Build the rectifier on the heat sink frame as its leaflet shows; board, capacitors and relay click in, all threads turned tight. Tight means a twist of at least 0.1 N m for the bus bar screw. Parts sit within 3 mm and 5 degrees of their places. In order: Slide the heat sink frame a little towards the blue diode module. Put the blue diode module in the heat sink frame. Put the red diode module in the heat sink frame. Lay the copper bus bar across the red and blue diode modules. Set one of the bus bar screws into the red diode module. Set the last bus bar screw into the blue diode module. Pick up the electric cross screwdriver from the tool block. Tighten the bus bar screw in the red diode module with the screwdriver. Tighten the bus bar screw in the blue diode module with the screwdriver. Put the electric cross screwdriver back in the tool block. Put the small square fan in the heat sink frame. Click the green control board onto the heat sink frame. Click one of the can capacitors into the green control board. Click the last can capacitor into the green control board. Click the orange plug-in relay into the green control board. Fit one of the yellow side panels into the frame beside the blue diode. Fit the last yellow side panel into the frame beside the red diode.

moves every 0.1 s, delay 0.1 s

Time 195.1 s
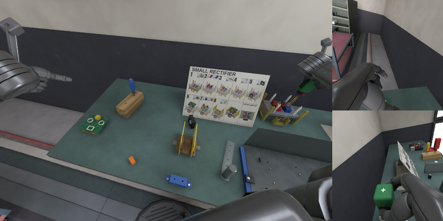C547 R681591388534569564589498455037t511520624i525571626m508573627r490543556l478542551e625556295 L403565349513565575599499484053t515501625i515408626m506457572r490460564l479461558e372560258 E484547

Rt508520496m498482493
R506509501
R506507501t509520496
R506505501498501500500
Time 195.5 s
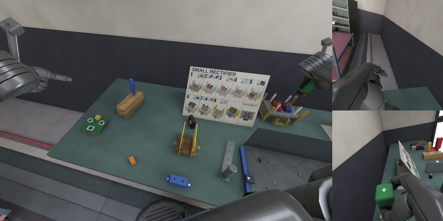C547 R681591388533569564590498456037t509521623i525571626m508574627r490543556l478542551e625556295 L403565349513565575599499484053t515501625i515408626m506457572r490460564l479461558e372560258 E484547

R505504500499499499500t511521496m497482493
R505503500499495499500
R506502500499490499500t512521496
R506502500500488499500
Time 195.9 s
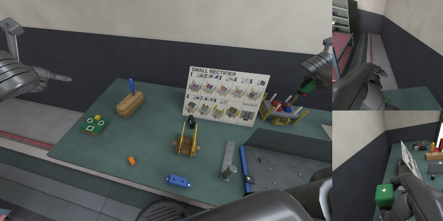C547 R681591387529570565592498461037t511520623i525570626m507573627r490543556l478542551e626555291 L403565348512565575599499484053t515501625i515408626m506457572r490460564l479461558e372560257 E484547

R504501501500489500500
R503499501500491500500t508523495m499486494
R502498502500492500500
R501498502500492500500
